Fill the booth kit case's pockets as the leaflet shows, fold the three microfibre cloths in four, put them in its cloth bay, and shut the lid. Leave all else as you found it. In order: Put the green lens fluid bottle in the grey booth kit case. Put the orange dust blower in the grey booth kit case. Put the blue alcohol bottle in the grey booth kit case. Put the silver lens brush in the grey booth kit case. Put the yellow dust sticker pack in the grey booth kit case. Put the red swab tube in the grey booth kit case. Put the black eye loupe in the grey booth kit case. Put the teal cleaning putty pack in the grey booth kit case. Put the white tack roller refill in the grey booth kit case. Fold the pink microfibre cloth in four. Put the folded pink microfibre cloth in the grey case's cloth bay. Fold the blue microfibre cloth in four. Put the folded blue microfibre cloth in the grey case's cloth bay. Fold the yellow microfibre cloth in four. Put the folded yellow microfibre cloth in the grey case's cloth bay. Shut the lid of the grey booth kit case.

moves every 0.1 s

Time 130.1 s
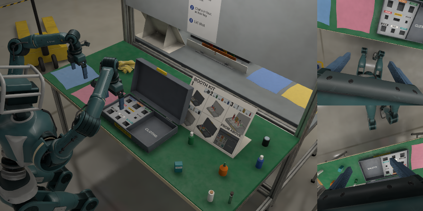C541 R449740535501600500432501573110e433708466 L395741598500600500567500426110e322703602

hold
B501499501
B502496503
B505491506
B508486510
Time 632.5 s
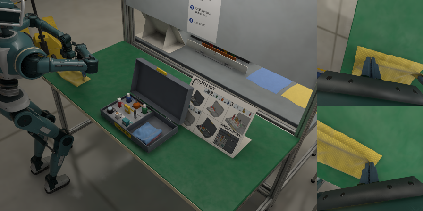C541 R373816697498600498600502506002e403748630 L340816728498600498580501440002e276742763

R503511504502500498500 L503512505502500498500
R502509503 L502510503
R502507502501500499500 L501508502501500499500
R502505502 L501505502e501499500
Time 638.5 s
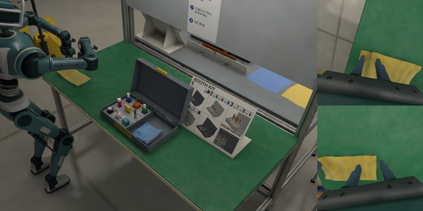C541 R378806703495600499586503449054e403745633 L340811733500600500580500440032e274739764

R496497502499513500500
R497497502500509500500
R498498501500506501500
hold
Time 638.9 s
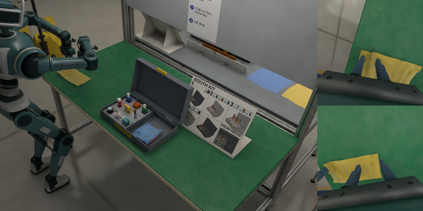C541 R377804704495600499577503437054e403745633 L340811733500600500580500440032e274739764

hold
L501506501
L502512501
L502515501
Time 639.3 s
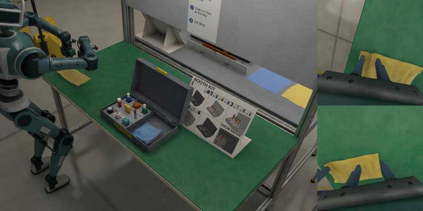C541 R376804704494600499577504436054e403745633 L341814733500600500580500440032e274740764

L502514502
L502514502
L503513501
L504509498
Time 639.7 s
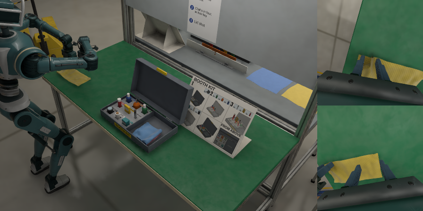C541 R377805704494600499577504436054e403745633 L342819734500600500580500440032e275743763

L505504496
L506501495
L507500495
L507500494
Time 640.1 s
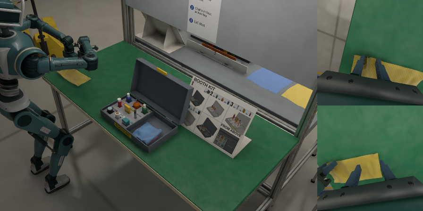C541 R377805704494600499577504436054e403745633 L344821732500600500580500440032e278744762

L506500495
L506500495
L506500494
L507500494
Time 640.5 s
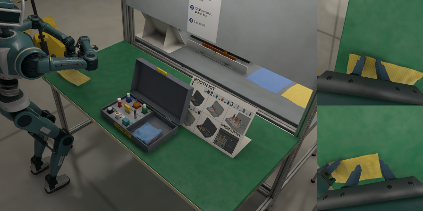C541 R377805704494600499577504436054e403745633 L347821729500600500580500440032e281745761

L507500495
L506500495
L506501495
L505502495
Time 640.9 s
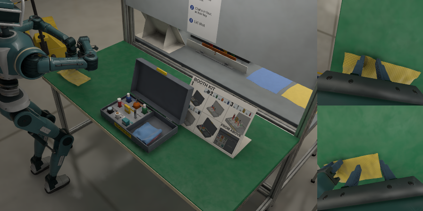C541 R377805704494600499577504436054e403745633 L349821727500600500580500440032e284745760

L504503496
L502502498
hold
hold
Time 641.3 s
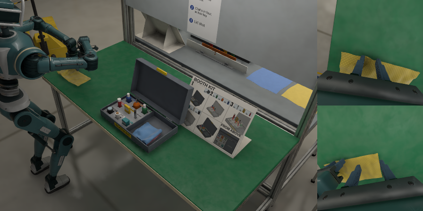C541 R377805704494600499577504436054e403745633 L350822726500600500580500440032e286746759

L499500500498500497500
L498499499496500494500
L498499500495500493500
L498499499495500494500
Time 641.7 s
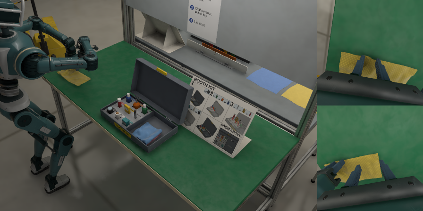C541 R377805704494600499577504436054e403745633 L350821726505600496580494441032e281746761

L499501499497500496500
L499502499
L499502500
L499502500
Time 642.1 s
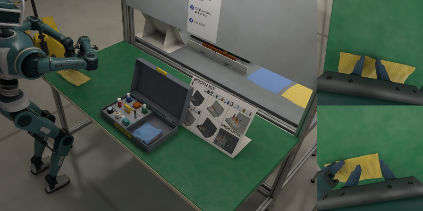C541 R377805704494600499577504436054e403745633 L349822726510599493580488441032e278747762

L498502502
L496501503
L494501504
L494501504
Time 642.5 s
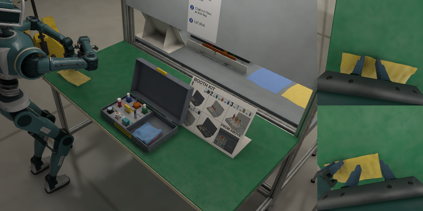C541 R377805704494600499577504436054e403745633 L348822727510599493580488441032e277747762

L495501504
L495501504
L495501505
L495501505
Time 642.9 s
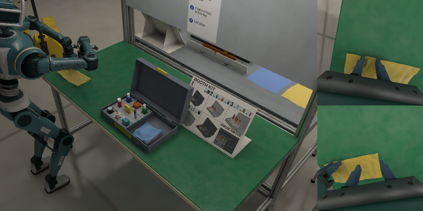C541 R377805704494600499577504436054e403745633 L346822728510599493580488441032e274747763

L495501504
L495501504
L496501503
hold
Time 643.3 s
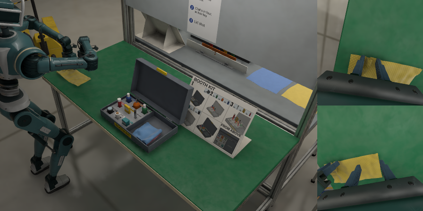C541 R377805704494600499577504436054e403745633 L344822730510599493580488441032e272746764

hold
hold
L498501502
L497501504
L496501505
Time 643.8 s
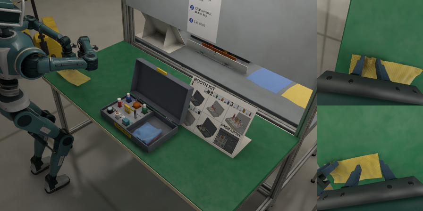C541 R377805704494600499577504436054e403745633 L343822731510599493580488441032e271746764

L496501505
L496501505
L496501506
L495501506
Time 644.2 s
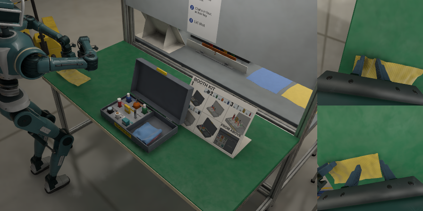C541 R377805704494600499577504436054e403745633 L342822733510599493580488441032e269746764

L495501505
L496501505
L496500505
L498496503e496494502
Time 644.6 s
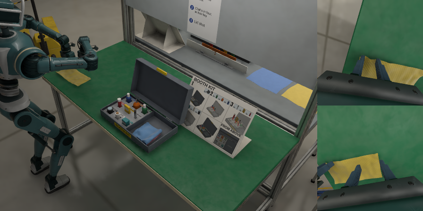C541 R377805704494600499577504436054e403745633 L340822735510599493580488441032e267746765

L500492501
L501489499
L500489497500500500504
L499488490502501501500
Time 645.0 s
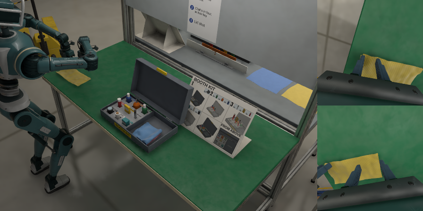C541 R377805704494600499577504436054e403745633 L340818735510599493580488441035e266743765

L497486480504501502505
L496484474505501503500
L495484473505501503505
L495485474506502503500
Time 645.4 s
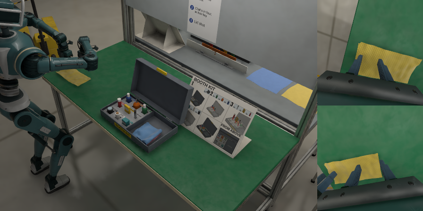C541 R377805704494600499577504436054e403745633 L338812725506600499579495439045e272740765

L496486476505502503500
L497491485503501502500
L499496494
hold
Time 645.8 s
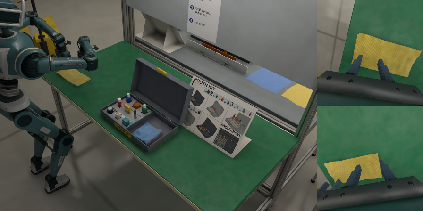C541 R377805704494600499577504436054e403745633 L337808718504600504578500438045e277738763

hold
L499500496
L498500492500501501500
L496500484
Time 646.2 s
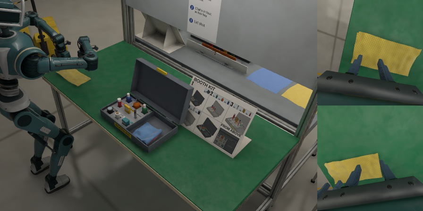C541 R377805704494600499577504436054e403745633 L336808717503600504578500438045e278739763

L495499477501502501500
L495499471502502501500
R501501500 L498499468502502502503
L505499468
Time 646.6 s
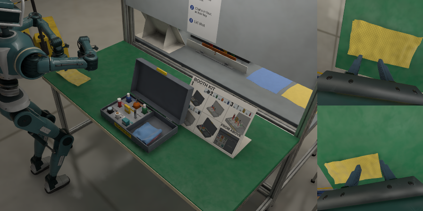C541 R377805704494600499577504436054e403745633 L335808707502600506576502436045e287739760

R501502500500501500500 L513499470500501501500
R501503499 L519500473
R502504499500501500500 L522501474500500500503
R502503499 L523501474
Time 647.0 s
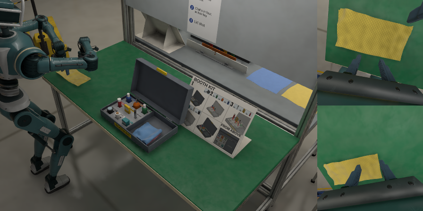C541 R377806704494600499576504436054e403745633 L342808694500600507576504435051e299741752

R502503500500501500500 L523501475500500499503
R501504499 L522502477
R501506499 L521504480
R500509497 L518507485
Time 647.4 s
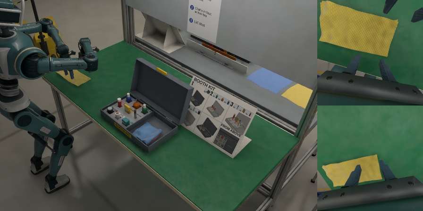C541 R378808703494600499576504435054e403746632 L351809684501600507576504435054e309743743

R499512496500501500500 L515511491
R498515495 L513514496
R498516495 L512516498
R498515496 L510515499
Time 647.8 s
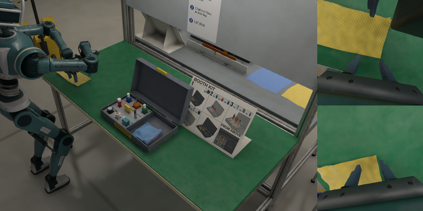C541 R377813701494600499575504434054e403749631 L357814681501600507576504435054e313746738

R498513496 L509513499
R499509497 L506509499
R500506498 L504505500
L502502501500500500500
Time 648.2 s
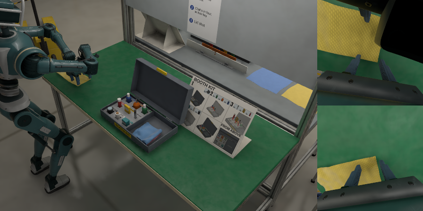C541 R377817700494600499575504434054e402751630 L360818681501600506576503435054e314748736

hold
hold
hold
R500503501 L501503500
R500505501 L502505500
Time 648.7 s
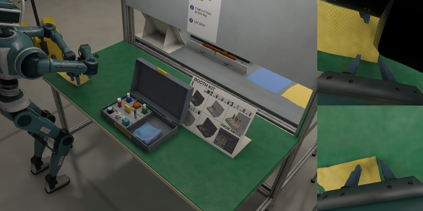C541 R377818700494600499575504434054e402751630 L360819681501600506576504435054e314748736

R500507501 L503507499
R501507501 L503506499
R501506501 L502506499
R500504501 L500504500
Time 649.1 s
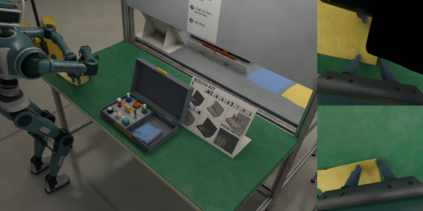C541 R377821701494600499575504434054e402753631 L361821681501600507576504435054e314750735

R500503500 L500504500
R500504500 L500503500
R500504500 L500503500
R500503500 L500503500
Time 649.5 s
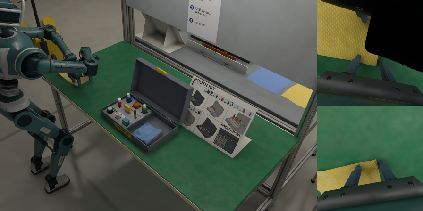C541 R377822701494600499575504434054e402753631 L361823681501600506576504435054e314750735

R500502500
L500502500
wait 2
R499501501500500500495 L499502501500500501495
R498501501 L498502502
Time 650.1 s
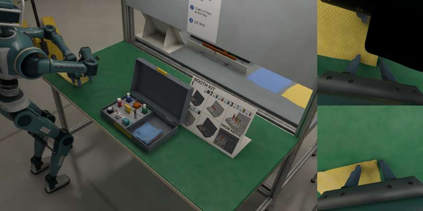C541 R377823701495600499575503434050e401754631 L361823681501600506576503435053e314750735

R497501502500500500495 L497502502
R496501503 L497502503501500501495
R496501503500500501494 L496502503
R497501502 L496502504501500501495
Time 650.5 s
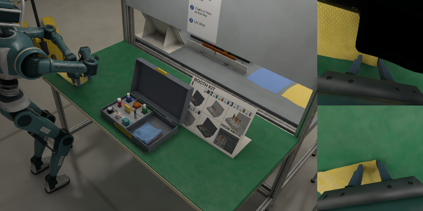C541 R376823701495600498575503434041e401754632 L361823681501600506576503435045e314750735

R498501502501500500495 L496502504
R497501502 L497502504501500501495
R497501502500500500495 L497502504
R497501502 L496502504501500501495
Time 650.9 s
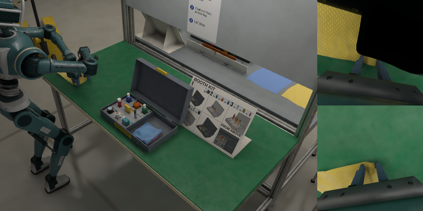C541 R375823702495600499575503434030e401754633 L360823682501600506576503435036e313750736

R498501502500500501495 L496502504
R498501502 L496502504501500501495
R498501502500500500495
R498501502 L497502504500500500495
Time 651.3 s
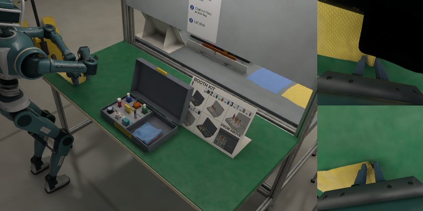C541 R374823703495600499575504434020e400754633 L359823683501600506576504435028e312750737

R498501501499500500495 L496502504
R498501502 L496501504501500501495
R498501502500500500495 L497501503
R497501502 L498501502500500500495
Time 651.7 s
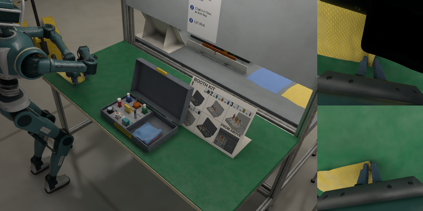C541 R373823704495600499575503434010e400754635 L358823684500600506576504435018e312750738

R498502501500500500497 L498501503
R498502502 L498501502500500500496
R498502502500500500497 L498501502
L498502502500501500497
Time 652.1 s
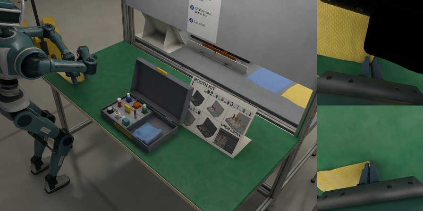C541 R373823704495600499575503434003e400754635 L357823685500600506576504435008e311750739

hold
R498502501
hold
R498502501500500501505 L499502501500500500497
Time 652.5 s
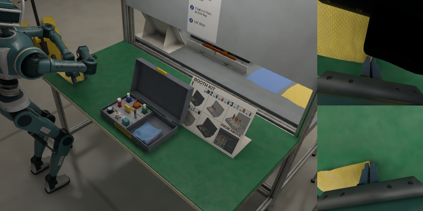C541 R373823704495600499575503434003e400754635 L357823685501600506575503434003e311750739

hold
hold
L499502501501500501505
hold
hold
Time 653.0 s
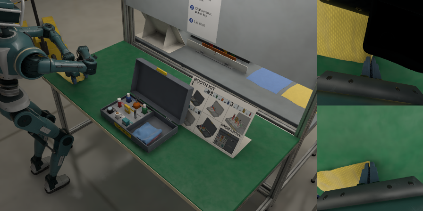C541 R373823705495600499575503434003e399754635 L356823685501600507575504434003e311750739

L499502501500500500500
hold
R498497501499499499500 L498497502499500499500
R497488502497499497500 L495489504497500497500
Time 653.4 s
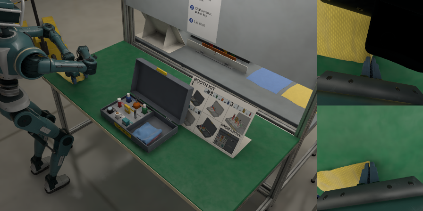C541 R372822705495600499575503434003e399754636 L356823685501600506575503434003e310750740

R495482504496500496500 L494483505496500495500
R494481505497500497500 L493483505497500496500
R494484505498500498500 L494484506498500498500
R494486506498500498500 L493486507498500499500
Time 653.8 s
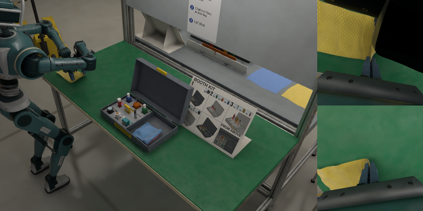C541 R370815706500600494575496434003e398750641 L353816688507600502575496434003e305746746

R492487508498500498500 L492487507498500498500
R490488509498500498500 L491488508498500498500
R489489510498500498500 L489490509498500498500
R489491510498500498500 L488491511
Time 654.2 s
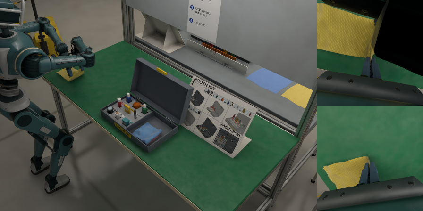C541 R366810710503600492575492435003e395748647 L350811691509600499575492434003e299744751

R487492511499500498500 L487492512499500498500
R486494512499500498500 L487494512498500498500
R485496513498500498500 L486495512498500498500
R485497513498500498500 L485497513498500499500
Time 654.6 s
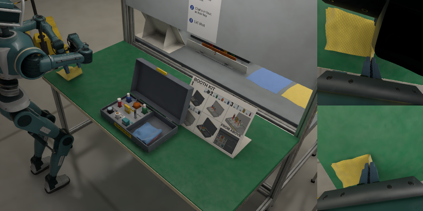C541 R361807715506599489575489435003e391746654 L344808696512599497575489435003e291742757

R485498513498500498500 L485498514498500499500
R485500514 L485500514498500498500
R485501514499500498500 L485501513
R485503513498500498500 L485503513499500498500
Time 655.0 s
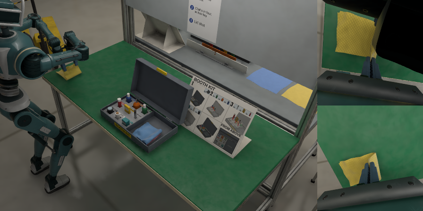C541 R354807721508599487574485435003e384746661 L338807702515599494574485435003e281742762

R486504512498500498500 L486505512498500498500
R487506511499500498500 L486506512498500498500
R488507511499500498500 L487507511498499499500e478499506
R489509510499500498500 L489509510498500498500
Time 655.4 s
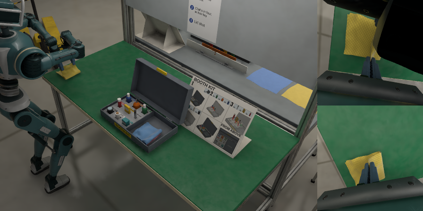C541 R349809725511598485574481435003e376746667 L332810707517598492574482436003e271742765

R490510509498499498500 L491510509498500498500
R491511508498499498500 L491511508499500498500
R492512507499500498500 L492512507499500498500
R493513506499500498500 L493513506498500498500
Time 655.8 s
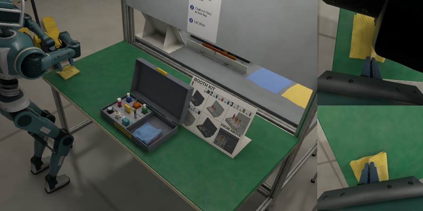C541 R345813729514597482574478436003e369748672 L328814710520597490574478436003e263744766

R493515506499500498500 L493515505498500498500
R494516505498500498500 L494516506498500498500
R496513503 L496513504
R498506502 L498506502
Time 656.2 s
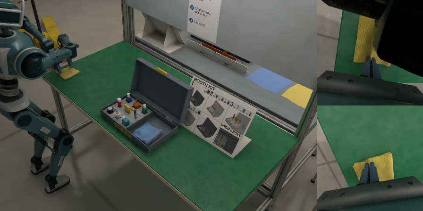C541 R342820731516597480573474437003e362751674 L326820712523597487573474437003e257747766

R500501501
hold
L500500500
hold
R500500500500500500510 L500500500500500500510
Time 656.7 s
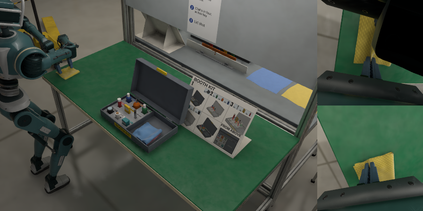C541 R342820731516597480573475437003e362751674 L326821712523597487573474436003e257747766

R500499500501500501505 L500499500501500501505
R499499501501500501506 L499499501502500501504
R499498501501500502500 L499498501502500502500
R498498501502500502508 L499499501501500502511
